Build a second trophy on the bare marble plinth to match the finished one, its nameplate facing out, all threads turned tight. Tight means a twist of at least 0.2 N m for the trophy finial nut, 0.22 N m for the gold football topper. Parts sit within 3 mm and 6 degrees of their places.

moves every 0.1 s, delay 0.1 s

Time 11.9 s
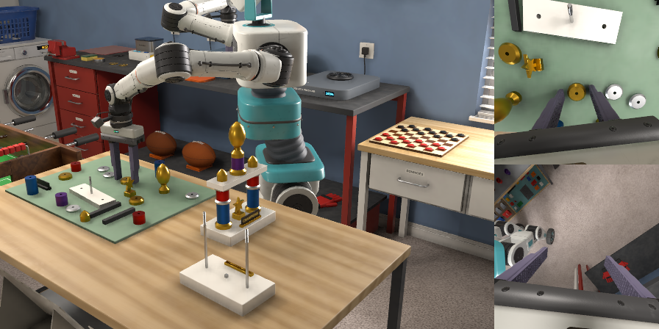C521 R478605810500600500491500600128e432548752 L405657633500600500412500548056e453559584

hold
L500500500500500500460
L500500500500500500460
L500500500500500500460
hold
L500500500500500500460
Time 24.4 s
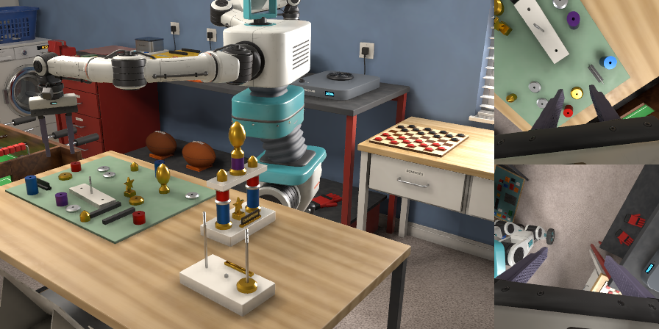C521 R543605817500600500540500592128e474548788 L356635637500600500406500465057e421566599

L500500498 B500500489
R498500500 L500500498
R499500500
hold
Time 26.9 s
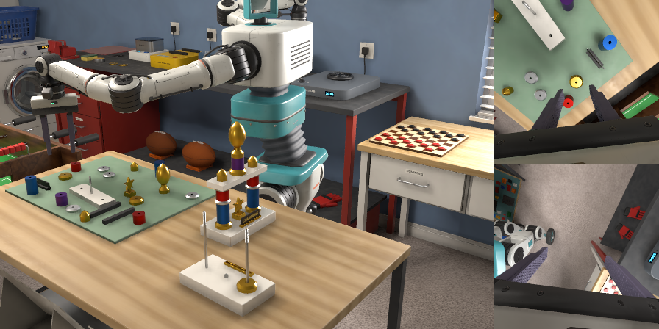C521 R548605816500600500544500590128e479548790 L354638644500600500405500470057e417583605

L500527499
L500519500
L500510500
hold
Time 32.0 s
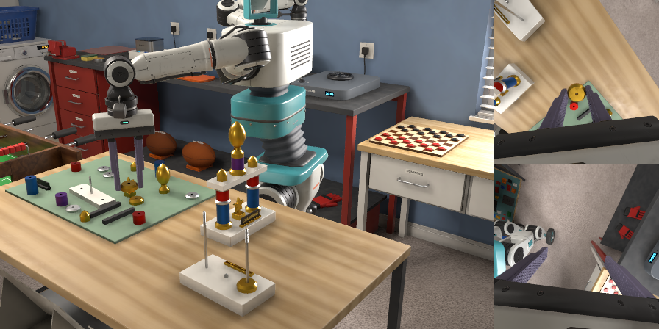C521 R548605816500600500544500590128e479548790 L432622537499600500405499469040e500548565

L541491467
L542492467
L541491467
L541491467
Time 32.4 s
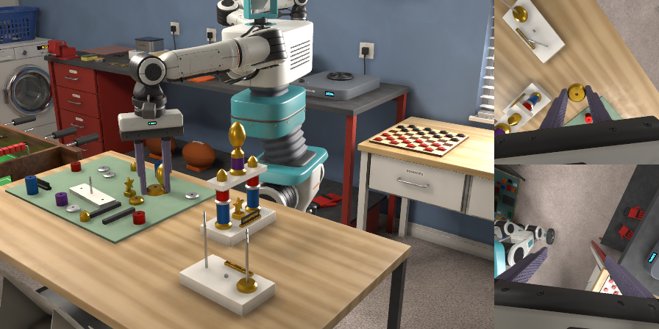C521 R548605816500600500544500590128e479548790 L450618522499600500405499469040e509548567

L541491467
L542492467
L540493468
L532499474
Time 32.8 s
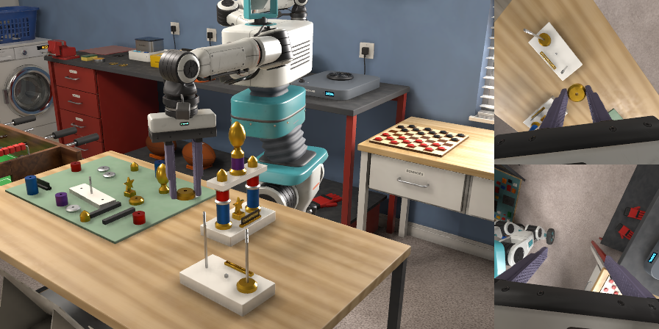C521 R548605816500600500544500590128e479548790 L468614508499600500405499469040e513549568

L522506482
L511508491
L503507497
hold
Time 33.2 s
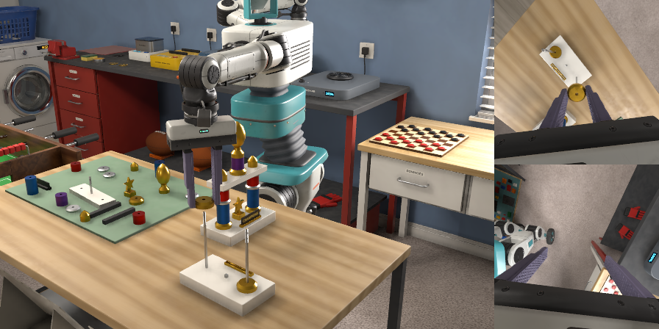C521 R548605816500600500544500590128e479548790 L476616501499600500405499469040e512551567

L499501500
hold
hold
L500502501
L499504501
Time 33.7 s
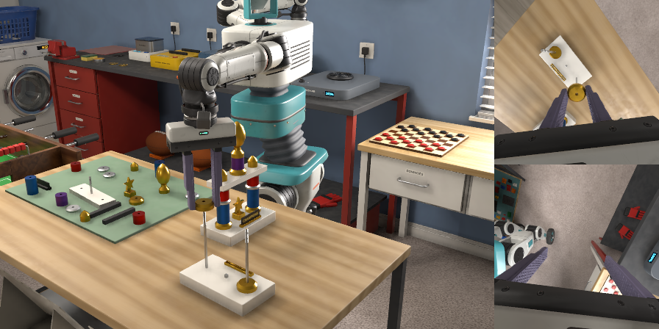C521 R548605816500600500544500590128e479548790 L476617501500600500405500469040e512551567

L500506501
L500507500
L500505500
hold
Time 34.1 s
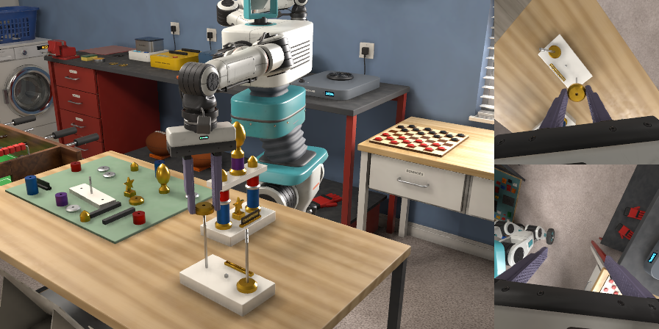C521 R548605816500600500544500590128e479548790 L476620502500600500405500469040e513552567

hold
L500510500
L500522500
L499533501e503519497
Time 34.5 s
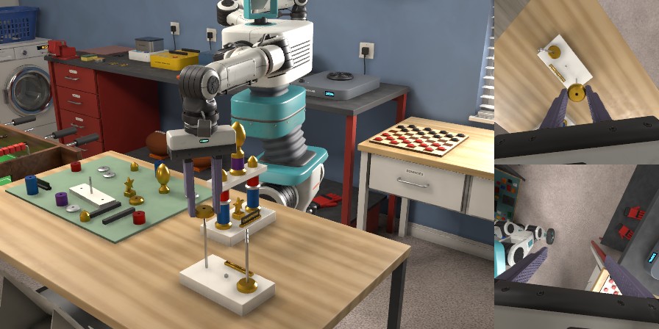C521 R548605816500600500544500590128e479548790 L476623501500600499405499469040e513553567

L500538501
L500540501
L500540501
L500537500
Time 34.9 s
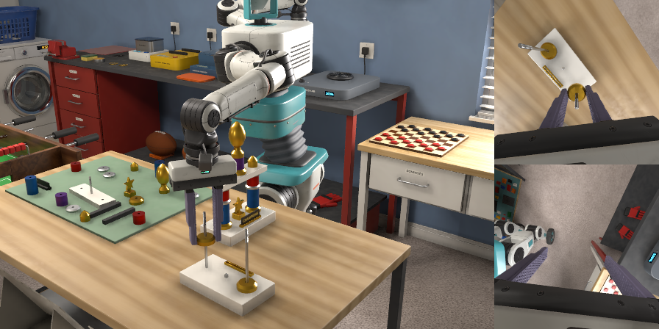C521 R548605816500600500544500590128e479548790 L476639502500600500405500469040e514561566

L499531500
L500520500
L500511500500500500514
L500504500
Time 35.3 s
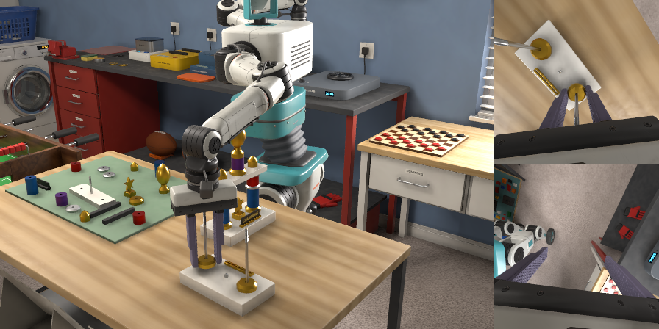C521 R548605816500600500544500590128e479548790 L476651502500600500405500469040e513568565

hold
hold
hold
hold
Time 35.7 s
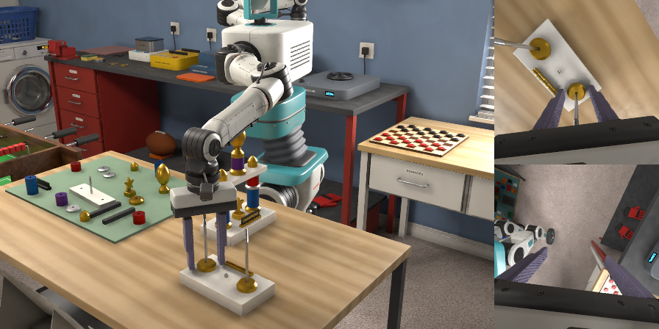C521 R548605816500600500544500590128e479548790 L476651502500600500405500469054e513568565

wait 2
L499489501
L495479504500500500492
L483478515
L470483525500501500500e504487503
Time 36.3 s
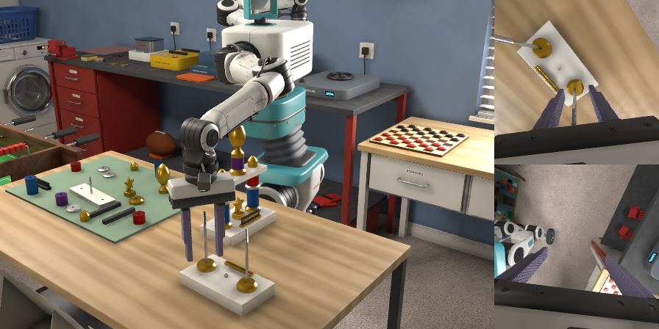C521 R548605816500600500544500590128e479548790 L474646503500600500405500469054e513565565

L462491531500502500500e500491501
L460496533e496494499
L459498534501501500500e492495498
L459499533501502500500e487496496
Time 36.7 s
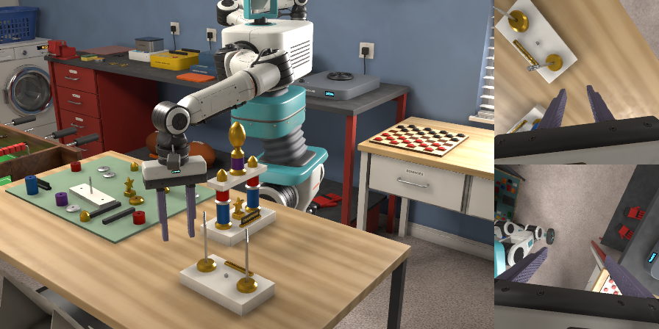C521 R548605816500600500544500590128e479548790 L458642517500600499404500471046e514561566

L459499533e486497496
L459499534500502501500e483497495
L459499534e481498495
L460499534501501500500e476500494
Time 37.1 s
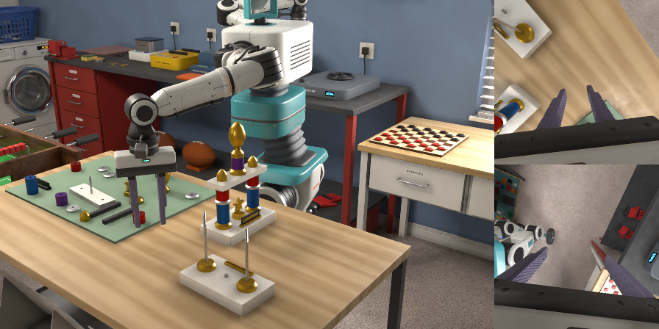C521 R548605816500600500544500590128e478548790 L440641532500600499404500473046e507559564

L460498533501502500500e473502494
L459498533
L459499534500501501500
L459499534500502501500
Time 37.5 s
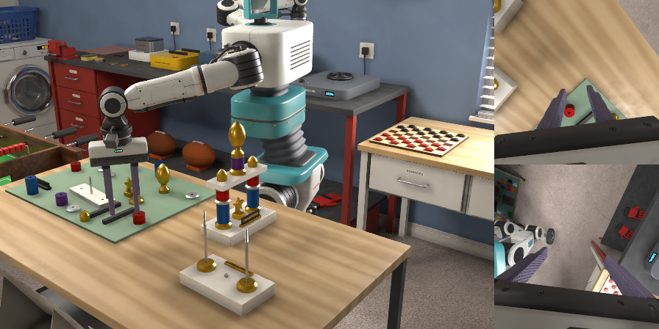C521 R548605816500600500544500590128e478548790 L422640547500600500403500475046e496559562

L459498533
L460498533501501500500e463508500
L460499533501502500500e463513501
L459499533
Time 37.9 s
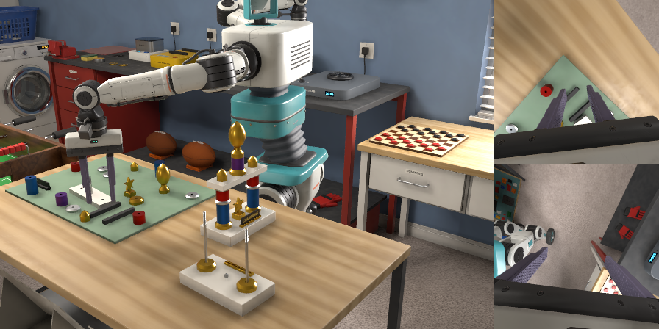C521 R548605816500600500544500590128e479548790 L404640561500600500403500477046e480560561

L459499533500502501500
L460499534
L459498534499501500500
L459499533499502500500
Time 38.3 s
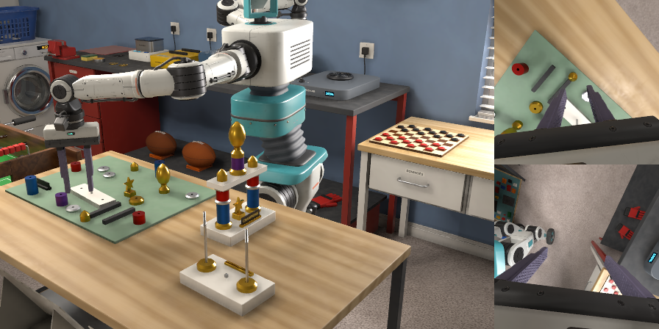C521 R548605816500600500544500590128e478548790 L386639576500600500402500480046e463565564

L459499533
L460498533500501501500
L460498534500502501500
L459498534
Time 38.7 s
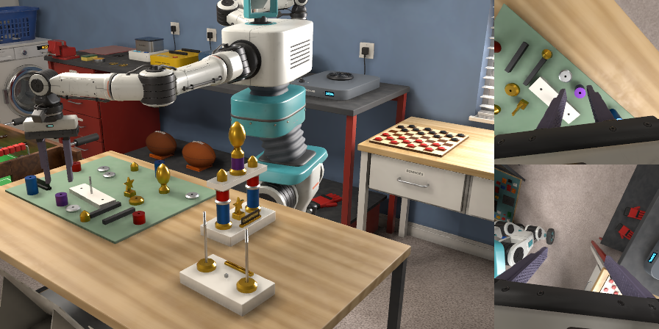C521 R548605816500600500544500590128e478548790 L368639591500600500402500482046e444571573

L459499533500501501500
L459499533500502501500
L459498533
L461499531
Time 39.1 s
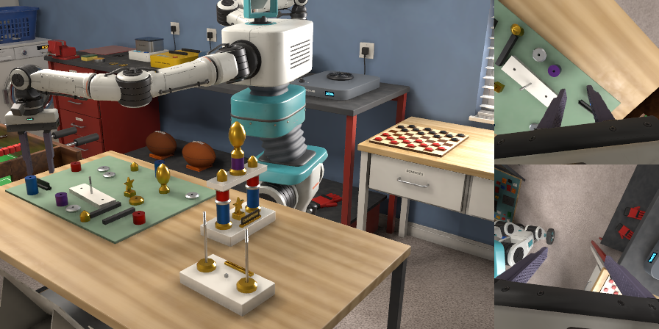C521 R548605816500600500544500590128e478548790 L351638606500600501401500485046e426575589

L472506522499501501500
L484512512
L492510504
hold
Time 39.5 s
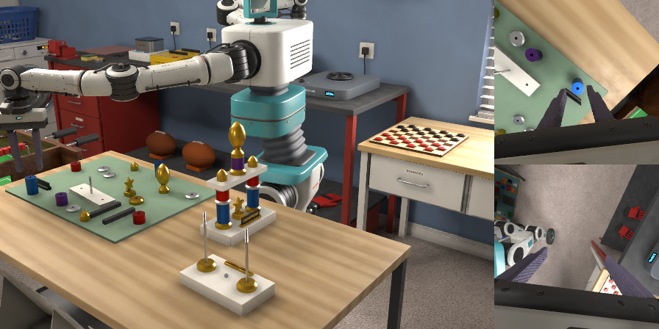C521 R548605816500600500544500590128e478548790 L340641615500600500401500485046e415576608

hold
hold
hold
L500507499
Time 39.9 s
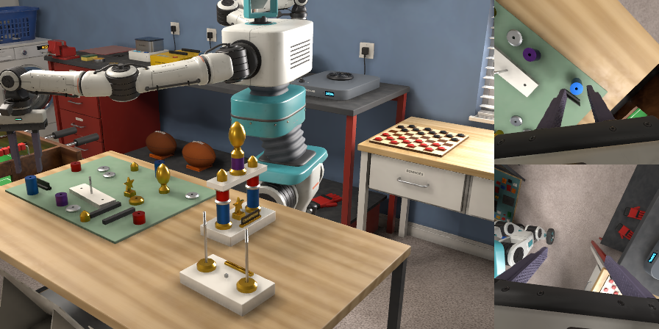C521 R548605816500600500544500590128e478548790 L340641615500600500401500485046e415576608

L500514498
L500520499
L500521500500501500500
L500517500
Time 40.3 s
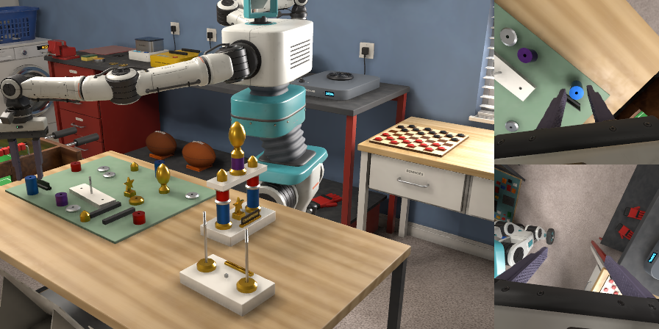C521 R548605816500600500544500590128e478548790 L340648614500600500401500486046e415578608

L500510499
L500504500
L500501500
L500500500500500500460
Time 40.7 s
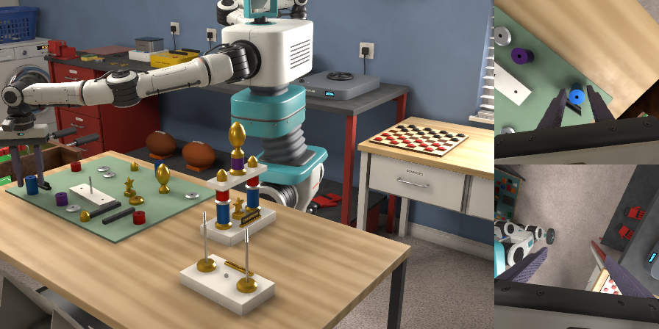C521 R548605816500600500544500590128e478548790 L340652614500600500401500486046e415580609

L500500500500500500460
L500500500500500500460
hold
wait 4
L500500500500500500460
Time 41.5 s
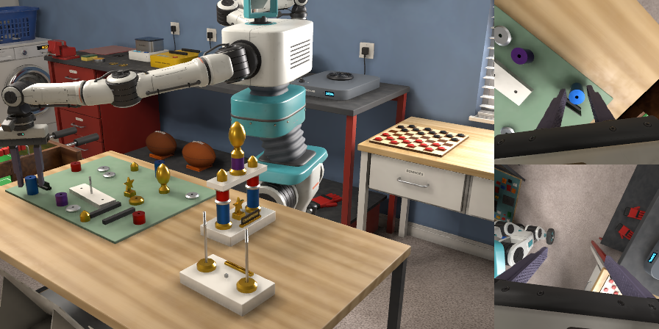C521 R548605816500600500544500590128e478548790 L340652614500600500401500486040e415580609

hold
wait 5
L502489498
L506479495
L519478484501499500500
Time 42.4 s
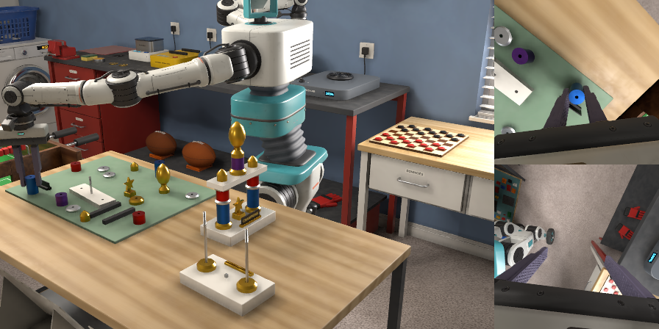C521 R548605816500600500544500590128e478548790 L340650614500600500401500486031e415580608

L532483474501498500500
L539486468
L541488467501499499500
L541489467501498498500
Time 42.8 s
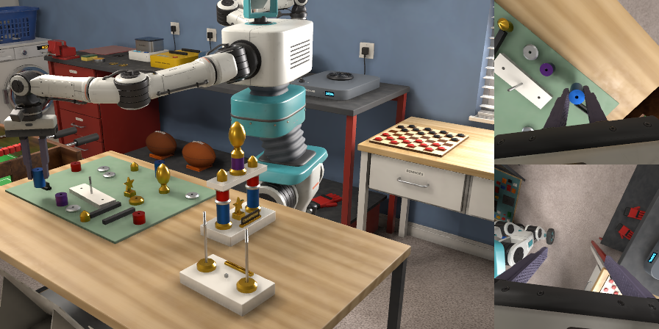C521 R548605816500600500544500590128e478548790 L352642604498600500401498485031e427577589

L541489467
L541489467500499499500
L541488467500498499500
L541488467e541487477
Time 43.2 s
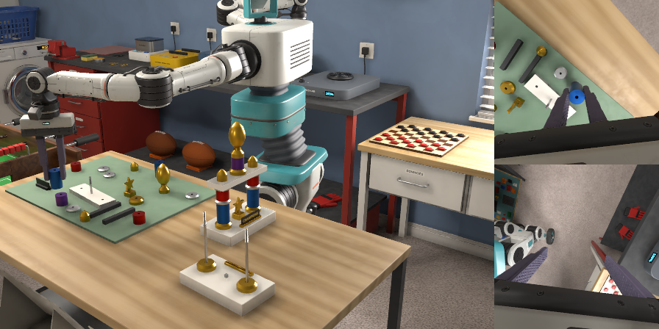C521 R548605816500600500544500590128e478548790 L369637589499600500402499483031e444571573

L540489467501499499500e540488481
L540489467500499499500e542490484
L540488467500498499500
L541489467
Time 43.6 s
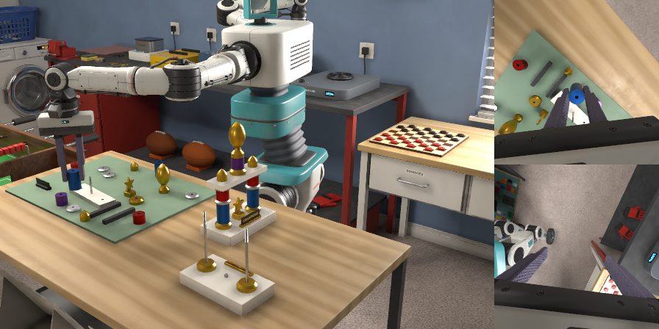C521 R548605816500600500544500590128e479548790 L387632575499600500402499480031e462566565

L541489467500499499500
L540489467500498499500
L539489467e536495498
L539488467500499500500
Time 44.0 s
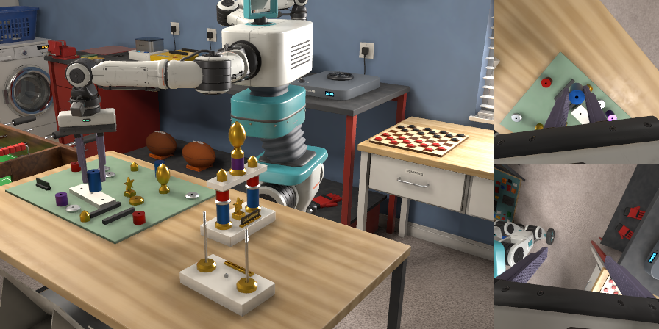C521 R548605816500600500544500590128e478548790 L405627560500600500402500478031e480561561

L540488468500498500500
L540489468
L540489467500498499500e528498504
L540489467e527499505
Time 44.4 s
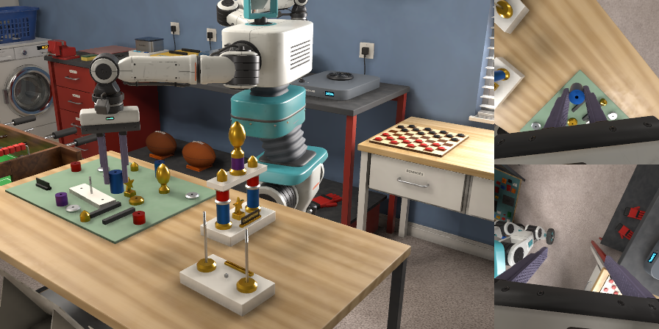C521 R548605816500600500544500590128e479548790 L422622546499600500403499476031e496559562

L540489467e525497506
L539488467499498500500e522497506
L539488467e519497506
L540488467500498499500e514496505
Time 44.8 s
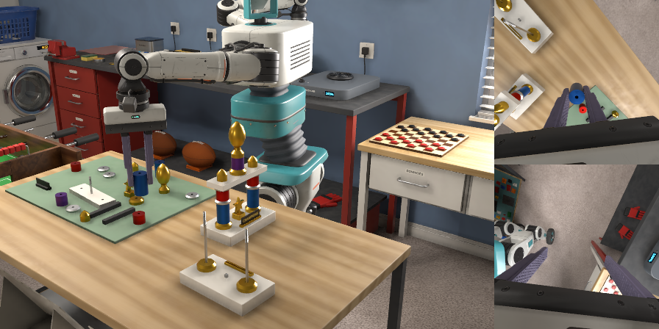C521 R548605816500600500544500590128e479548790 L440617531499600500404499474031e507558564

L540489467e510496504
L539489467499499499500e508495504
L539488467499499500500e506496503
L540488467499498500500
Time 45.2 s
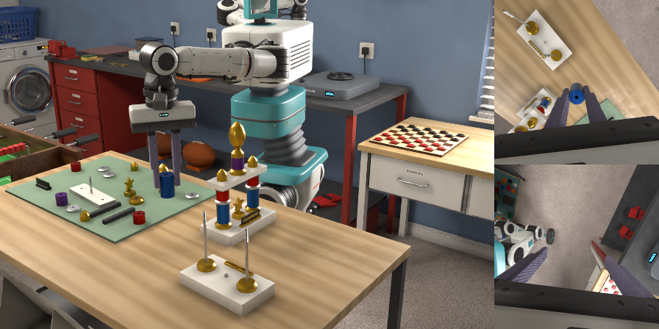C521 R548605816500600500544500590128e479548790 L457612517500600501404500472031e512556566

L538490468
L530497475499499499500
L520505483
L510508491
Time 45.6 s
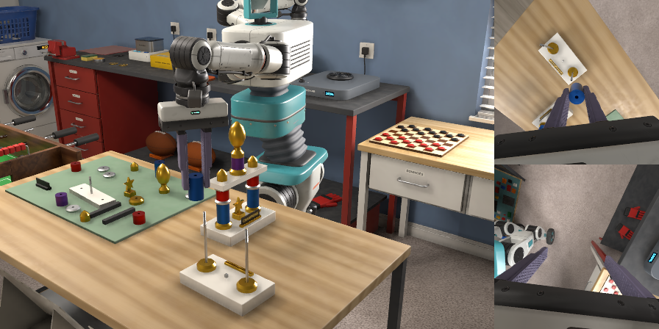C521 R548605816500600500544500590128e479548790 L473608504499600500405499470031e512555566

L503507497
L500504500500499500500
hold
L500500500
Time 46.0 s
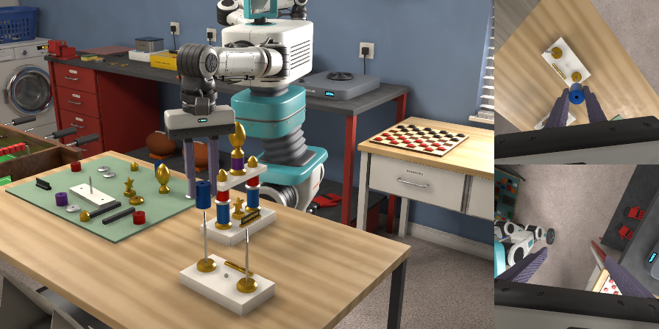C521 R548605816500600500544500590128e478548790 L476611501500600500405500469031e512556566

hold
hold
L500503500
L500506501
L500508501
